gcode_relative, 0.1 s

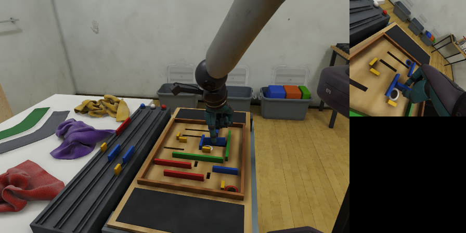R 394 -153 88, 0 18 -98, -40 -90 -16, 0, tips 15 34 125, 16 52 126, 7 44 68, -10 41 60, -21 40 54. Base. Camera 561 451 481, -7 -89 -45, -99 11 -6

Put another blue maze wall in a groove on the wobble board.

G91 G1 X0.3 Y1.8 Z-0.1 A-2.5 B0.1 C0.0 S0.0
